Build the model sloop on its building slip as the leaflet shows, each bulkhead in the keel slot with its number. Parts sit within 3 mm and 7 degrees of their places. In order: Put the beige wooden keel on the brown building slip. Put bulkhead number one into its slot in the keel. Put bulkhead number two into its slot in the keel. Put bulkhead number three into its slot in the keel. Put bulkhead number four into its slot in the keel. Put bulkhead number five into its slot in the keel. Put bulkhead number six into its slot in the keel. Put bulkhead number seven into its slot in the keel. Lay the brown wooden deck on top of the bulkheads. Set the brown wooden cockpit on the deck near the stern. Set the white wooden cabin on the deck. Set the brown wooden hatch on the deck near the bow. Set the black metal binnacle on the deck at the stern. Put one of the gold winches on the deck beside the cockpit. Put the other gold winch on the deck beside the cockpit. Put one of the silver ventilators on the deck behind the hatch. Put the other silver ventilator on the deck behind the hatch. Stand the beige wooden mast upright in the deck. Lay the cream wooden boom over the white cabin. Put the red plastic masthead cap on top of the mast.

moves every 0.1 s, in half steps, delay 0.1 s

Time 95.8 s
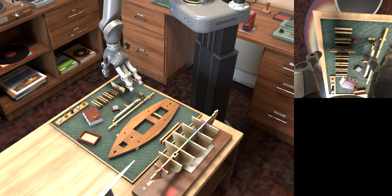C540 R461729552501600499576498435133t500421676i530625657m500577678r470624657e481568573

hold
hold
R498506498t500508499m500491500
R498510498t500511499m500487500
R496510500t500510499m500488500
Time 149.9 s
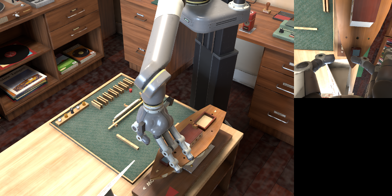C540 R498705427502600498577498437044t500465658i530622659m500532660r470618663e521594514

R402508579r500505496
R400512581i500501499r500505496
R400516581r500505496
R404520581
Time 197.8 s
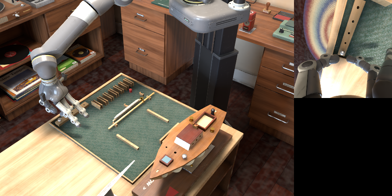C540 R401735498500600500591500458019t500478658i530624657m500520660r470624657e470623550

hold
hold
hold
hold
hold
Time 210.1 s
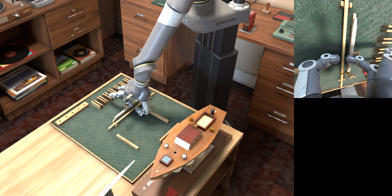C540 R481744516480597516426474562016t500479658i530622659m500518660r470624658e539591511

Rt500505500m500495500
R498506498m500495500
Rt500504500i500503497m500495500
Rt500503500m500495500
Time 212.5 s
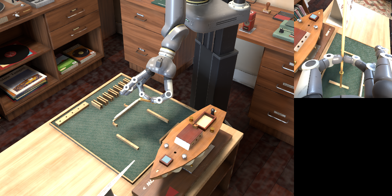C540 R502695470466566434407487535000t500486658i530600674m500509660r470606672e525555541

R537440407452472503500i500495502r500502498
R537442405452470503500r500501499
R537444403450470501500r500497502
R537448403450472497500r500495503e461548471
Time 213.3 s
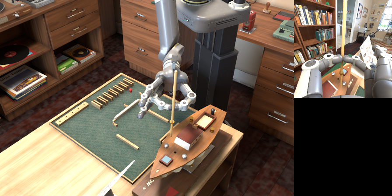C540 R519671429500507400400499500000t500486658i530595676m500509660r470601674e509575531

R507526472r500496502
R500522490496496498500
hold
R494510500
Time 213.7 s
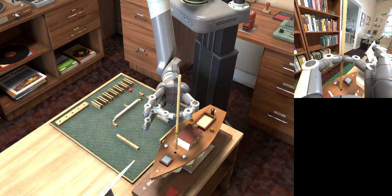C540 R521674425504500400400500496000t500486658i530595676m500509660r470598675e505583528

R494508500500500500500
Re510496496
hold
R498502498r500498500
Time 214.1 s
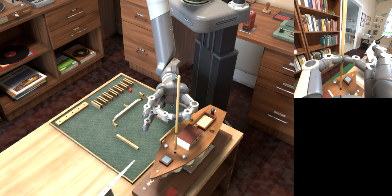C540 R521675426504500400400500496000t500486658i530595676m500509660r470598675e506583527

hold
R496510500r500498501
R496518500
R496520500
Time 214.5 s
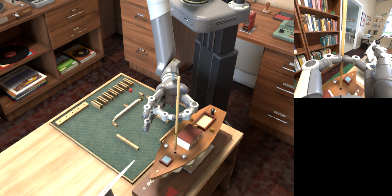C540 R520676426504500400400500496000t500486658i530595676m500509660r470596676e505584527

R498518500
R498514500
R498510498
R498510498
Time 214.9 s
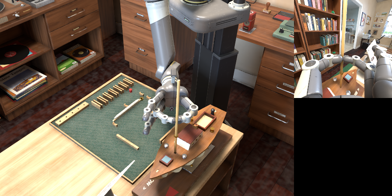C540 R521678426504500400400500496000t500486658i530595676m500509660r470595676e505587526

R498510498
R496510500
R496508500
R498506500
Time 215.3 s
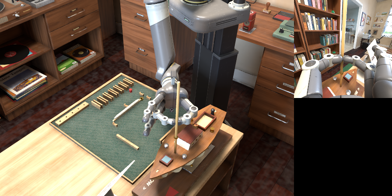C540 R520680426504500400400500496000t500486658i530595676m500509660r470595677e504588526

R498504498
hold
hold
R498516500
R498528500
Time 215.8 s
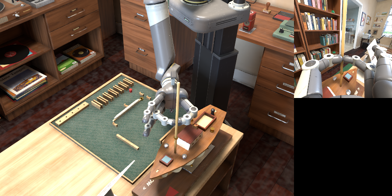C540 R521681426504500400400500496000t500486658i530595676m500509660r470595677e504589525

R496536500
R498536500
R498530498e502520490
R498524498e506514490
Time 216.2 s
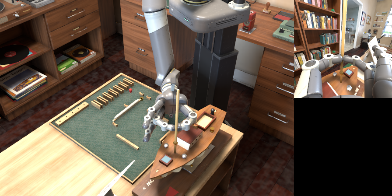C540 R520688425504500400400500496000t500486658i530595676m500509660r470595677e503595523

R498518500
R498512500
hold
hold
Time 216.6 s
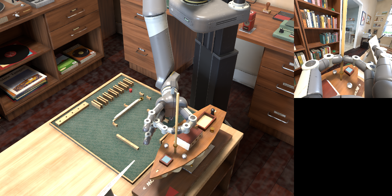C540 R521690426504500400400500496000t500486658i530595676m500509660r470595677e503597522

Rt500504498m500494497
Rt500501499m500498499
Rt500499500m500501500
Rt500498500m500502500
Rt500496500m500504500
R498502500t500492500i500510495m500510500r500510495
R498500504t500492500i500519489m500511500r500517491
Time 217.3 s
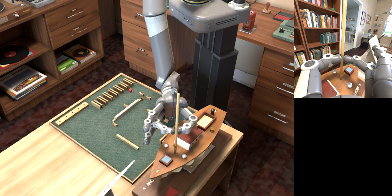C540 R521690426504500400400500496006t500483658i530595676m500512660r470595676e503597522

R496500508i500520488r500521487
R495502524i500518488r500517487
R493506542502502500500i500511492r500512490
R480518557510506500500i500507494r500508493e492476516
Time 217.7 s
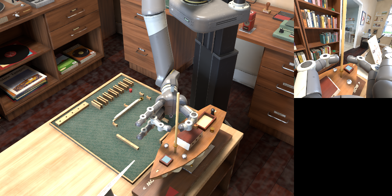C540 R520690431503501400400500497022t500476658i530622660m500522660r470620661e500596524

R466530567522512503500e502462516
R456542577536520503500i500504496e513438520
R449546587548524501500i500503497r500502499e529422523
R449548591552526498500e543414521
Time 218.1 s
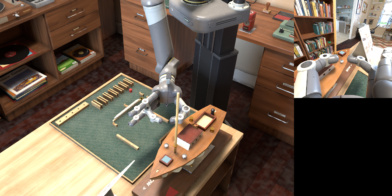C540 R511698448490526404400498510023t500476658i530620661m500522660r470624657e503585528

R447548590554528496500
R447548588554528496500i500503497
R447548588554528494500
R445550590554530490500i500503497
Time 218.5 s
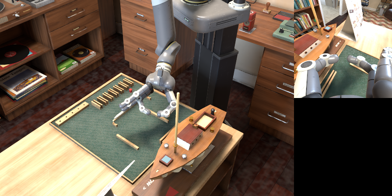C540 R500709469474560424404495529023t500476658i530618662m500522660r470625657e510571533

R445550588554530488500i500503497e550452515
R445550586554528486500i500503497e548464507
R445548586553528482500e542476499
R443548586553528480500
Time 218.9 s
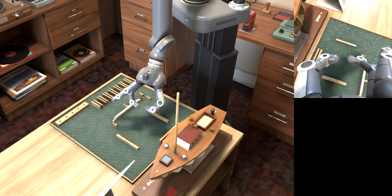C540 R489720489470586459412491546023t500476658i530616664m500522660r470625657e516565535

R443550586553528478500
R443552584551528475500i500506495
R444550580547526475500
R452542569537522479500
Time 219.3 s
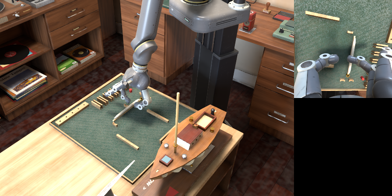C540 R477731509483598497420488559023t500476658i530617663m500522660r470625657e517571529

R465532549524514487500i500505496
R481520525514506492500i500505496
R492512508i500505496
R498510500i500504496
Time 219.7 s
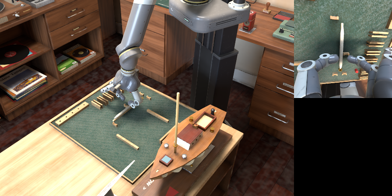C540 R473735517490599509424487563023t500476658i530622659m500522660r470625657e515577526

Ri500502498
Ri500503497
hold
hold
R496534498
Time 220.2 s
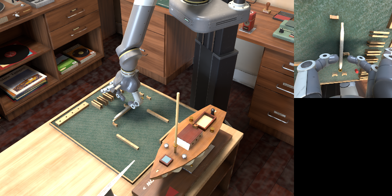C540 R473735517490599509423486563023t500476658i530622659m500522660r470625657e515578525

R496560498
R498552500500500502500
R498526498
hold
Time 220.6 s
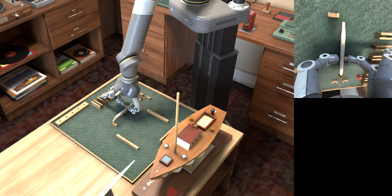C540 R473744516489599510424485563023t500476658i530622659m500522660r470625657e513585522

R498504500
hold
hold
R498504500t500504500i500503498m500495500
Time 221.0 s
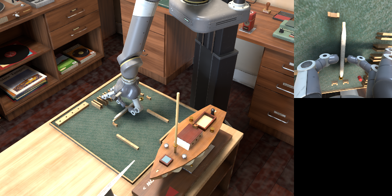C540 R473745516489599509424485563023t500476658i530622659m500522660r470625657e513585522

Rt500505500
Rt500505500m500495500
Rt500504500m500495500
Rt500503500m500495500
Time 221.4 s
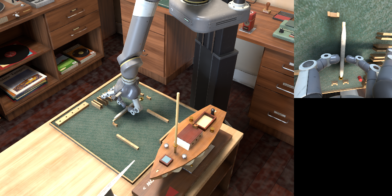C540 R473745517489599509424485563013t500480658i530624657m500517660r470625657e512586522

Rt500504500m500495500
Rt500504500m500495500
Rt500500499m500498499
R498500500t500501498i500499501m500497498r500499501
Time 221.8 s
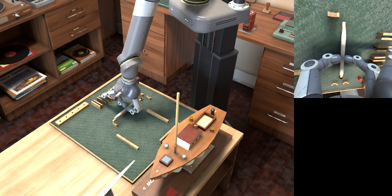C540 R473745516489599509424485563006t500483659i530624657m500512661r470625657e512585522

R498494500t500502497i500494505m500495496r500496504
R498482498t500502498i500493506m500496497r500494505
R502472496500498498500t500504499i500492506m500495498r500493506
R515458480500484498500t500504498i500492506m500494497r500492506
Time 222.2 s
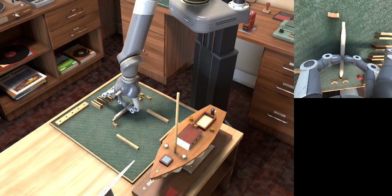C540 R473741516489599509424486563005t500483658i530619662m500511659r470620661e514582523

R529446463500466500500t500505498i500492506m500493497r500492506
R543434453500446500500i500492505m500492496r500492506
R548428449500432498500i500492505r500492505
R546424447500426498500t500505497i500492505r500493505
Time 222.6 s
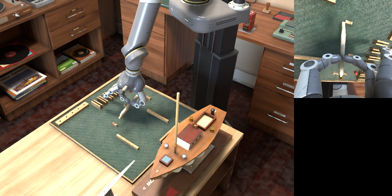C540 R481728508487599505408486536005t500483658i530609669m500511660r470611668e523569528

R544426447500426498500i500492505r500495503
R546426445500426498500i500492504r500496503
R548426445502428498500i500493503r500499501
R546424445502428498500
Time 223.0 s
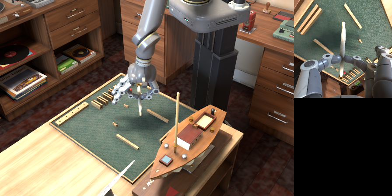C540 R491711496487599497403487480005t500483658i530599674m500511660r470605672e529556538

R544424445502426498500i500497502r500503498
R544424447500426498500
R544424445500426496500
R544424445502428498500
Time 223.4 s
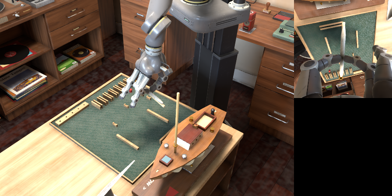C540 R502693485491599491429487430005t500483658i530596676m500511660r470606672e529548548

R544426445502428498500
R546426443502426498500
R546424443502426498500
R544424443502428498500
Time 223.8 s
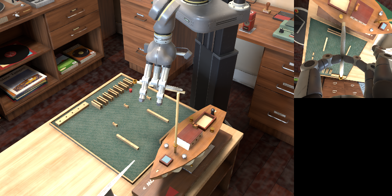C540 R512676472497599489478489403005t500483658i530595677m500511660r470606672e529545554

R544424443502426498500
R546426443502426498500
R546426443502426498500
R546424443502426498500
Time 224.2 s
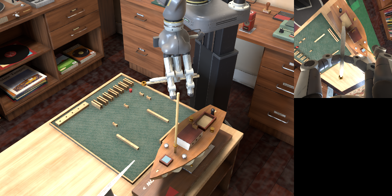C540 R523658460503599491534490407005t500483658i530595677m500511660r470606672e527546553

R544428445500430500500
R535442455500444500500
R527460469502462500500
R511482482500482500500
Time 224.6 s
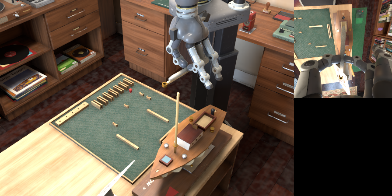C540 R532643450507600494573491433005t500483658i530595677m500511660r470606672e527549548

R500502492
R498508498500500498500
hold
hold
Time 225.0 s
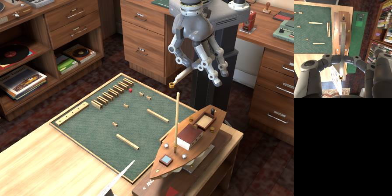C540 R533642449508600494577490436005t500483658i530595677m500511660r470606672e527550547

hold
hold
R510504484504500506500
R523506469508500512500
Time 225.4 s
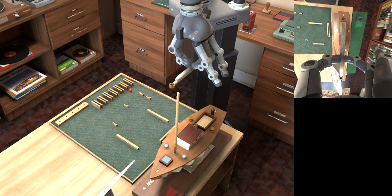C540 R534642448506600495577492436005t500483658i530595677m500511660r470606672e528551545

R523510471
R510512484
R498510498500500500500
R498508500500500500500
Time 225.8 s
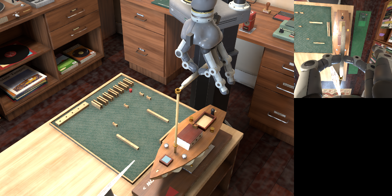C540 R537644444502600498577497436005t500483658i530595677m500511660r470606672e530554540

R500510496
R500512496
R496510500
R496510502
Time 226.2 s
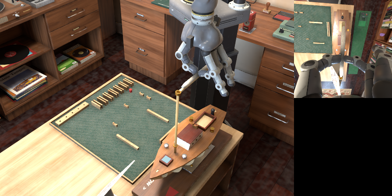C540 R537646444502600498577497436005t500483658i530595677m500511660r470606672e530554540

R498508500
R498506498
hold
hold
